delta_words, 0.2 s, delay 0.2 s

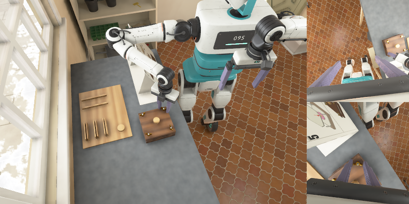R 49 879 558, 0 100 0, 87 0 -49, 40. L 337 603 492, 0 100 0, -100 0 -8, 128. Base. Camera 1769, -1 83 56, 100 1 0

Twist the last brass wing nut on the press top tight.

R away 1 ccw 42 B500500500
